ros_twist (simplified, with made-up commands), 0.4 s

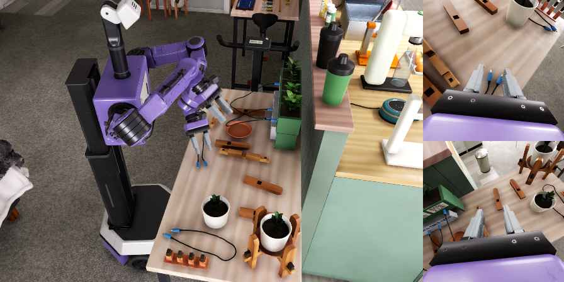R 460 -239 289, 63 -38 -68, -52 -85 0, 42. L 376 -204 81, 27 -68 -68, -93 -38 1, 42. Base. Camera 385 -1240 1086, 2 73 -68, 100 -3 -1

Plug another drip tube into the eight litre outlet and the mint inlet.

right_twist: {linear: {x: 0.000, y: 0.000, z: 0.000}, angular: {x: 0.00, y: 0.00, z: 0.00}}
right_gripper: {position: 0.042}
left_twist: {linear: {x: 0.003, y: -0.005, z: -0.051}, angular: {x: 0.02, y: 0.00, z: 0.00}}
left_gripper: {position: 0.022}
cmd_vel: {linear: {x: 0.000, y: 0.000}, angular: {z: 0.000}}
